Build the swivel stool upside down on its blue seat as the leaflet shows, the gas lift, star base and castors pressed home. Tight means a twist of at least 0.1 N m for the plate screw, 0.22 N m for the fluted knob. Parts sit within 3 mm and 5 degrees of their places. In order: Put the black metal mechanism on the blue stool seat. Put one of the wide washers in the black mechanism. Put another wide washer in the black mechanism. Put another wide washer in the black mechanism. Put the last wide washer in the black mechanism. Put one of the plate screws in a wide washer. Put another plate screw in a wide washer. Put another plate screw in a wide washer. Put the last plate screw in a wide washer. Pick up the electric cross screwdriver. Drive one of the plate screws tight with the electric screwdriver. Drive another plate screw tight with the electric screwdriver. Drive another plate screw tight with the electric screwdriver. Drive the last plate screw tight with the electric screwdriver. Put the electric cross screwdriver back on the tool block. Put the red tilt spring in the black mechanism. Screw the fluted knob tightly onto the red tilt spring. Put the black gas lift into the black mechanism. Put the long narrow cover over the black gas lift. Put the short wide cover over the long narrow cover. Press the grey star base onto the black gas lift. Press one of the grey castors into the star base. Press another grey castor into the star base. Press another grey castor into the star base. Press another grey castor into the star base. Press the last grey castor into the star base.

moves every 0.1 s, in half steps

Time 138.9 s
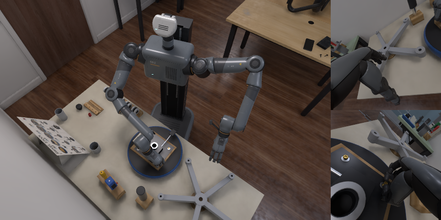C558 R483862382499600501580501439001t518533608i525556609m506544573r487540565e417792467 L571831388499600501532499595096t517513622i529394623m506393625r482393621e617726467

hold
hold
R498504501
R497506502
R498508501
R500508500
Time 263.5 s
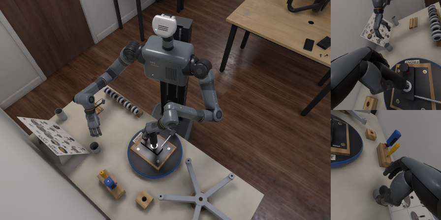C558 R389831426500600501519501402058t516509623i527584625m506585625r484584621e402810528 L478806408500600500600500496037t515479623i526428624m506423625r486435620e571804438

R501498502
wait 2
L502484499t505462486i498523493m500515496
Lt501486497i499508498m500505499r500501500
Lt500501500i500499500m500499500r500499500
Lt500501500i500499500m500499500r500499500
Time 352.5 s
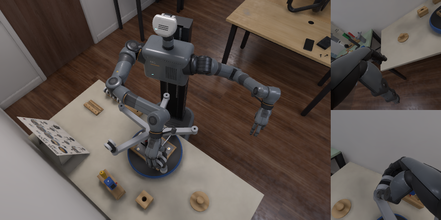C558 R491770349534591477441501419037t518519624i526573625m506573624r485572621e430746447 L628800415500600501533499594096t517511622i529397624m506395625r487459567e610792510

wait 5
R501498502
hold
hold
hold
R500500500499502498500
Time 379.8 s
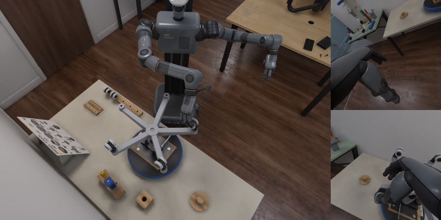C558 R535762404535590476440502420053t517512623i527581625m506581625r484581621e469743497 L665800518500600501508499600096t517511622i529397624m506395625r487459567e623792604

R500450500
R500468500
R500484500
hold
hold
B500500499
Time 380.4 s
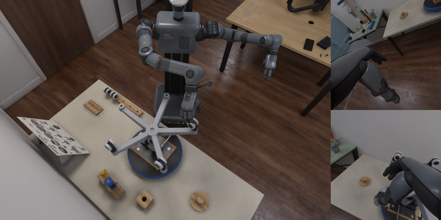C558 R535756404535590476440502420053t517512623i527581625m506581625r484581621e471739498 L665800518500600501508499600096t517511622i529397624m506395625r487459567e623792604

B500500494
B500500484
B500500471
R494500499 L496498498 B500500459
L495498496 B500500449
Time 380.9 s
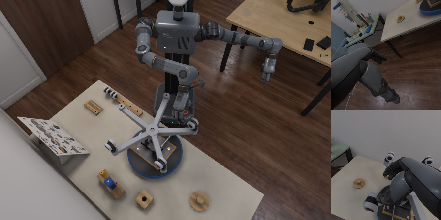C558 R524756404534591474435502424053t517512623i527581625m506581625r484581621e464739502 L661800510500600501513499599096t517511622i529397624m506395625r487459567e624792596

B500500442
R496500501 B500500435
L500500500 B500500430
B500500425
B500500422
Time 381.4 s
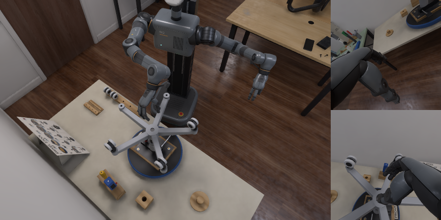C558 R474756409526590466417502444053t517512623i527581625m506581625r484581621e444739518 L634800474500600501539499592096t517511622i529397624m506395625r487459567e623792570

B500500421
B500500424
B500500427
B500500432
B500500438
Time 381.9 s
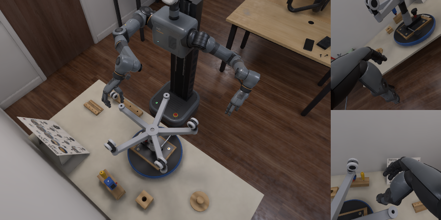C558 R425756429515590460405502469053t517512623i527581625m506581625r484581621e427739542 L597800446501600501564499577096t517511622i529397624m506395625r487459567e613792541

B500500447
B500500456
R504498499 B500500467
L503500501 B500500478
B500500489
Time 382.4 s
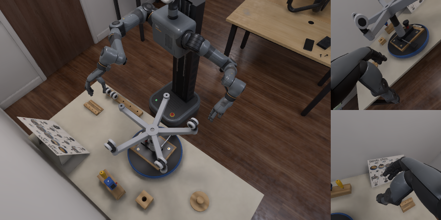C558 R401756445509590458401502485052t517512623i527581625m506581625r484581621e421739557 L574800436501600501575499566096t517511622i529397624m506395625r487459567e605792527

R503500498 L506500501
hold
hold
L498500501
hold
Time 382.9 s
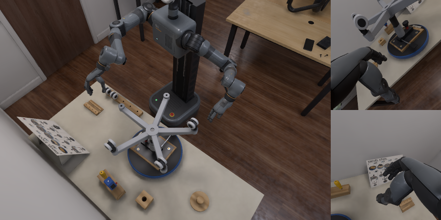C558 R401756446508590458401502485052t517512623i527581625m506581625r484581621e421739557 L574800436501600501575499566096t517511622i529397624m506395625r487459567e604792527

hold
hold
R500494507500494500500
R498494516501488502500
R494512530504478502500
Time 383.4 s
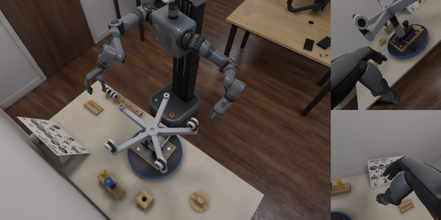C558 R401756448510591460402501479052t517512623i527581625m506581625r484581621e419740559 L574800436501600501575499566096t517511622i529397624m506395625r487459567e604792527

R493532543504468502500
R492544546505464504500
R494548545505464504500
R494550542505464504500
R496552541505464504500
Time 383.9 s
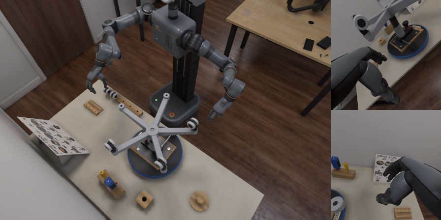C558 R400769460519593469415500447052t517512623i527581625m506581625r484581621e405750575 L574800436501600501575499566096t517511622i529397624m506395625r487459567e604792527

R496552541505464504500e469526554
R494552542505462504500
R493552540503462505500
R495552539502464503500
R498552540503464505500
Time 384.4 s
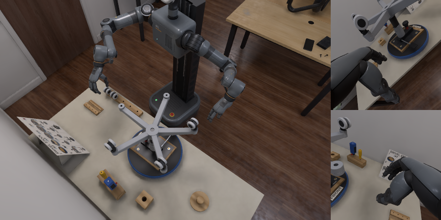C558 R399782471524595479436499423052t517512623i527581625m506581625r484581621e398758589 L574800436501600501575499566096t517511622i529397624m506395625r487459567e604792527

R496552541503464505500
R495552539503464505500
R495552539503464505500
R496554541503464505500
R498552540502464506500e494508535
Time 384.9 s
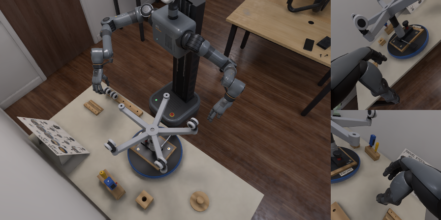C558 R399798484525596491470499405052t517512623i527581625m506581625r484581621e396763600 L574800436501600501575499566096t517511622i529397624m506395625r487459567e604792527

R496552541502464506500
R496554541502462506500
R496554541500462507500
R495552539500464507500
R496552541500464507500
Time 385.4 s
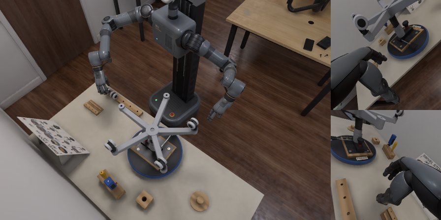C558 R398811494521598498501498400052t517512623i527581625m506581625r484581621e396767608 L574800436501600501575499566096t517511622i529397624m506395625r487459567e604792527

R498552540501464504500
R498554540502462506500
R498552540500462507500
R496552541500464507500
R497554543500464507500
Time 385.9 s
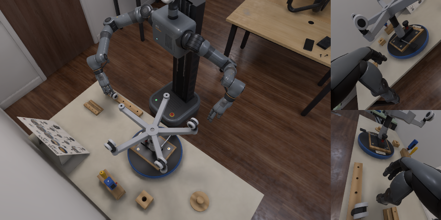C558 R397827507514599505539499408052t517512623i527581625m506581625r484581621e397772612 L574800436501600501575499566096t517511622i529397624m506395625r487459567e604792527

R498554540499464506500
R498554540499464506500
R498556540497462507500
R498556537497462507500
R498556530499464506500
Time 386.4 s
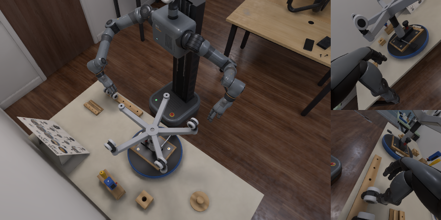C558 R397843518507600506569500427052t517512623i527581625m506581625r484581621e399777613 L574800436501600501575499566096t517511622i529397624m506395625r487459567e604792527

R499556520498468504500e506512484
R499548510498478504500
R498534504499490503500
R501518502500496500500
hold
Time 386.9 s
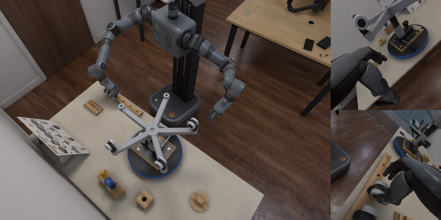C558 R397852520505600506578500438052t517512623i527581625m506581625r484581621e400781610 L574800436501600501575499566096t517511622i529397624m506395625r487459567e604792527

R500500500
hold
R500502500
R500510500501500502500
R501520502502502503500
R501532502
R501538502
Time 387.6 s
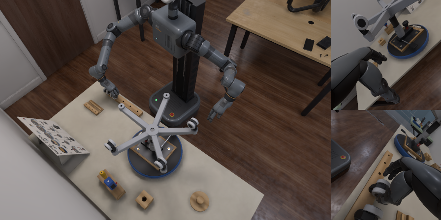C558 R397855520503600507578502437052t517512623i527581625m506581625r484581621e401782609 L574800436501600501575499566096t517511622i529397624m506395625r487459567e604792527

R501534502
R498524501
hold
R500502500
hold
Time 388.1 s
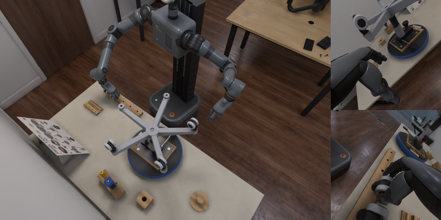C558 R397862520503600507578502437052t517512623i527581625m506581625r484581621e402785608 L574800436501600501575499566096t517511622i529397624m506395625r487459567e604792527

hold
Rt500505500i500495500m500495500r500495500
hold
Rt500505500i500495500m500495500r500495500
Rt500504500i499495500m500495500r500495500
Rt500504500i499494500m500495500r500495500
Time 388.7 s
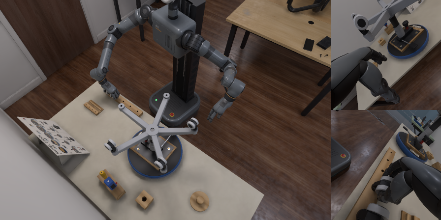C558 R397862520503600507578502437042t517517624i526575625m506575625r485574621e402785608 L574800436501600501575499566096t517511622i529397624m506395625r487459567e604792527

Rt500499500i500497500m500499500r500495500
Rt502519497i499490498m500496499r500498500
Rt504539487i498480494m500491497r500495499
Rt506553477i498472490m500486495r501493498
Rt506550477i498471490
Rt506551476i497469488m500483494r501492498
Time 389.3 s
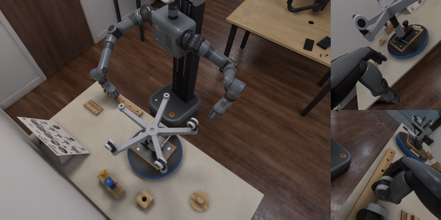C558 R397862520503600507578502437037t517520623i526573625m506574624r485573621e402785608 L574800436501600501575499566096t517511622i529397624m506395625r487459567e604792527

hold
hold
Ri497469489
hold
R500492500
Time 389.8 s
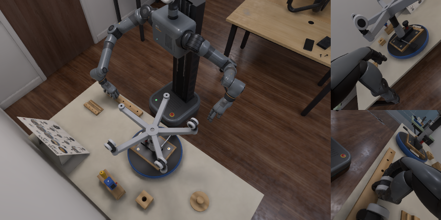C558 R397862520503600507578502437037t516520624i526573625m506573624r485573621e402785608 L574800436501600501575499566096t517511622i529397624m506395625r487459567e604792527

R500476500
R499454498500504500500
R501432494500512500500
R500420478498520501500
R501418454498528501500e486466497
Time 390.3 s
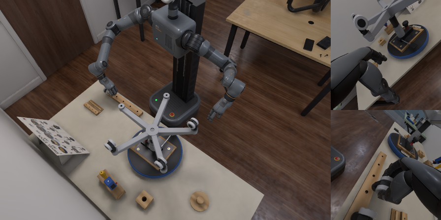C558 R397846517503600506570502429037t516520624i526573625m506573624r485573621e400780612 L574800436501600501575499566096t517511622i529397624m506395625r487459567e604792527

R503420436499534498500e489466483
R501422430497536499500
R503424428498536501500
R502424427498536501500
R505424427498534501500
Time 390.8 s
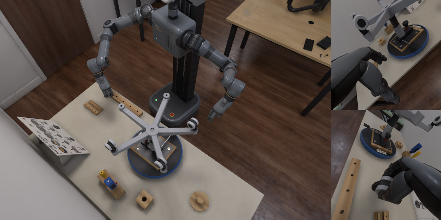C558 R397825497504600504542502409037t516520624i526573625m506573624r485573621e397772604 L574800436501600501575499566096t517511622i529397624m506395625r487459567e604792527

R506424429498534501500
R511424430498536501500
R517424431498536501500
R523422434498536501500
R527422436499536503500e512462449
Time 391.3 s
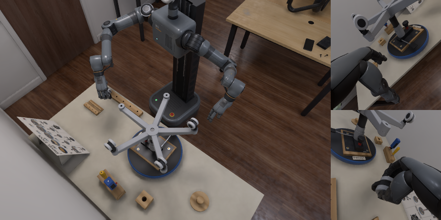C558 R401804477503600502509502400037t516520624i526573625m506573624r485573621e399764591 L574800436501600501575499566096t517511622i529397624m506395625r487459567e604792527

R533422437499536503500e516456444
R538422441500536500500e521456441
R543424442498536501500
R546426446499534503500t508551476m500483495
R549424448499534503500
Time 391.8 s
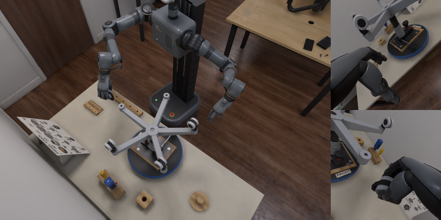C558 R411783461502600502476502403037t516520624i526573625m506573624r485573621e405752574 L574800436501600501575499566096t517511622i529397624m506395625r487459567e604792527

R555424449498536501500
R558426450500536500500
R555428449501536502500
R552442451499534503500
R546470457499530503500
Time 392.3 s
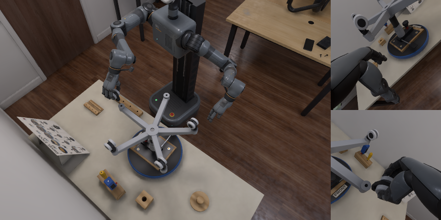C558 R424766448501600501447502415037t516519624i526573625m506573625r485573621e423739556 L574800436501600501575499566096t517511622i529397624m506395625r487459567e604792527

R532498472500524500500
R512518489500512500500
R500522500
R497512502498500501500
hold
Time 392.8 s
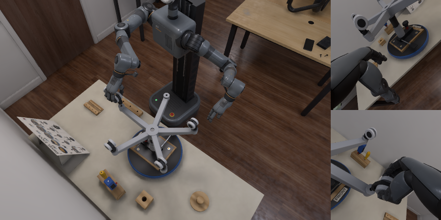C558 R428768444500600501438501422037t516519624i526573625m506573625r485573621e430739552 L574800436501600501575499566096t517511622i529397624m506395625r487459567e604792527

hold
hold
hold
R497502499502498499500e501494502
R497506499
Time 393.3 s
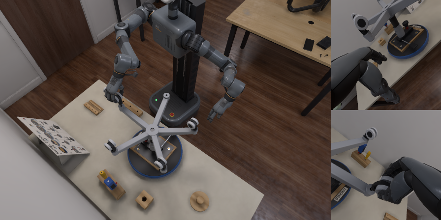C558 R428768444501600502439502421037t516519624i526573625m506573625r485573621e430738552 L574800436501600501575499566096t517511622i529397624m506395625r487459567e604792527

R499506498502498499500
R499508498502496499500
R499504498
hold
hold
R501500502
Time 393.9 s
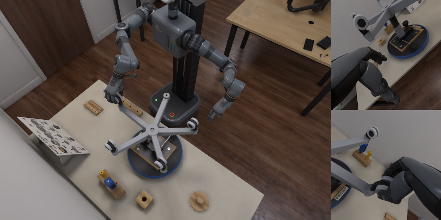C558 R428770444501600503440503420037t516519624i526573625m506573625r485573621e430739551 L574800436501600501575499566096t517511622i529397624m506395625r487459567e604792527

R501502502
R498506501
R498512501
R500518500
R500522500
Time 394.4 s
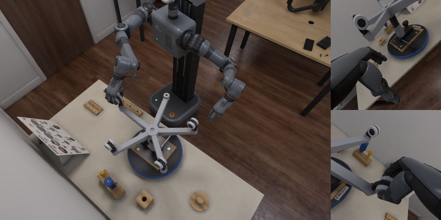C558 R428772444501600503440503420037t516519624i526573625m506573625r485573621e429740552 L574800436501600501575499566096t517511622i529397624m506395625r487459567e604792527

R501520502
R501518502
hold
R500506500
hold
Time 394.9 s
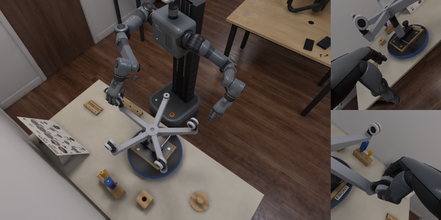C558 R428776444501600502440503420037t516520624i526573625m506573625r485573621e429742552 L574800436501600501575499566096t517511622i529397624m506395625r487459567e604792527

hold
R500510500
R500516500
R500522500
R500526500
R499532498
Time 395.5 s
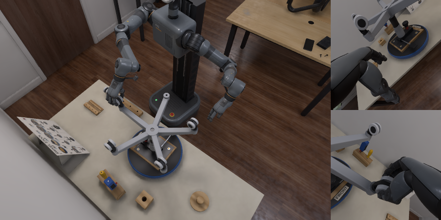C558 R428776444501600502440502420037t516520624i526573625m506573625r485573621e428743552 L574800436501600501575499566096t517511622i529397624m506395625r487459567e604792527

R499536498
R499542498
R499546498
hold
hold
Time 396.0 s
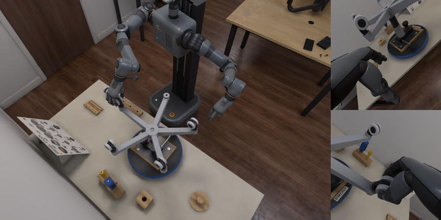C558 R428776444500600501440501420037t517520623i526573625m506574625r485573621e428743552 L574800436501600500575499566096t517511622i529397624m506395625r487459567e604792527

R501534497
R501522497
R501510497
R500502500
R500496500
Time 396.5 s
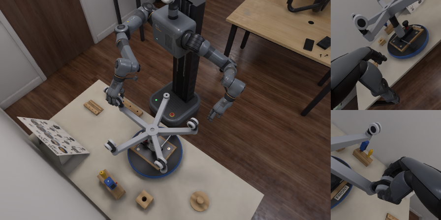C558 R428776444501600503440503420037t517520623i526573625m506573625r485573621e429743552 L574800436501600501575499566096t517511622i529397624m506395625r487459567e604792527

R500490500
hold
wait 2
Rt503528492i499484496m500491497r500496499
Rt499500500i500499500m500499500r500499500
Rt500499500i500501500m500501500r500501500
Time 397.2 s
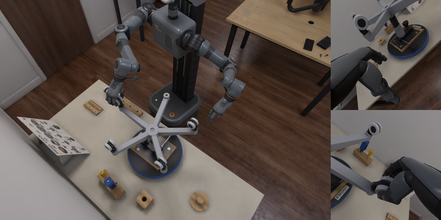C558 R428776444501600503440503420038t517519624i526573625m506573625r485573621e429742552 L574800435501600501575499566096t517511622i529397624m506395625r487459567e604792527

Rt500499500i500502500m500502500r500502500
Rt500500499i500502500m500503500r500503500
Rt500499500i500502500m500503500r500503500
Rt501492500i501508500m500507500r499508500
Rt500494500i501508500
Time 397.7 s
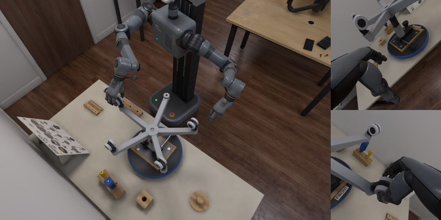C558 R428774444501600502440503420047t516514624i526578625m506579625r485578621e429742552 L574800436501600501575499566096t517511622i529397624m506395625r487459567e604792527

Rt500497500i500505500m500503500r500504500
Ri500499500r500499500
Rt500501500r500499500
Rt500501500
Rt500501500
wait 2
R500484500
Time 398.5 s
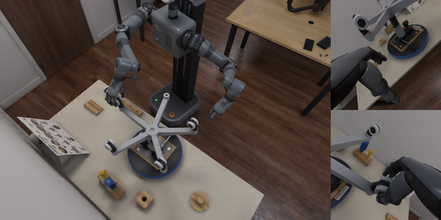C558 R428775444501600503440503420053t517512624i527581625m506582625r484581621e429742552 L574800436501600501575499566096t517511622i529397624m506395625r487459567e604792527

R500464500e506474501
R500442500500498500500
R496432505500492500500
R486448526500480500500
R471478550500472500500
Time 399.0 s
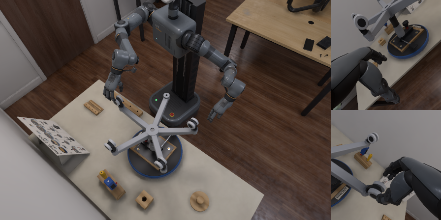C558 R427761446501600503447503416053t517512624i527581625m506582625r484581621e428735553 L574800436501600501575499566096t517511622i529397624m506395625r487459567e604792527

R459518568499468498500
R456550575498468497500
R456566575499468498500e416554587
R459570573502468499500
R462572573502466499500
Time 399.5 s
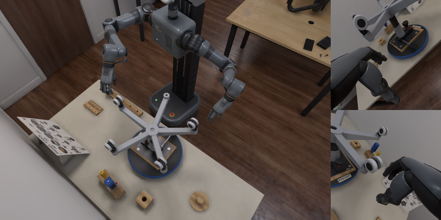C558 R417771463501600501471502404053t517512624i527581625m506582625r484581621e405747574 L574800436501600501575499566096t517511622i529397624m506395625r487459567e604792527

R461572571501466497500
R459572573501468497500
R459570573501468497500
R461570571501468497500
R461570571501468497500e485528572
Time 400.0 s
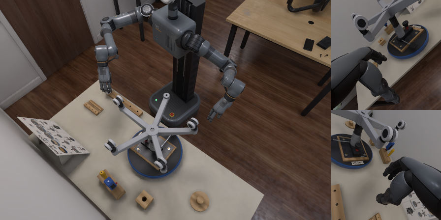C558 R406793485503600502506502400053t517512624i527581625m506582625r484581621e396760597 L574800436501600501575499566096t517511622i529397624m506395625r487459567e604792527

R460570570502468499500e490522569
R460570570502468499500e495520561
R460570570502468499500
R460568570502468499500
R458570571502468499500
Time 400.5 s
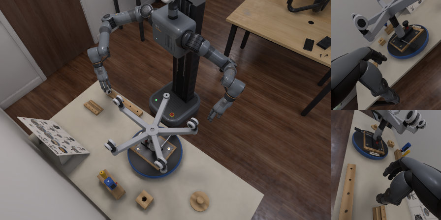C558 R396812505503600503536502407053t517512624i527581625m506582625r484581621e395766613 L574800436501600501575499566096t517511622i529397624m506395625r487459567e604792527

R460570570502468499500
R460572570502468499500
R462572569502466499500
R462576566502466499500
R466580561502468499500
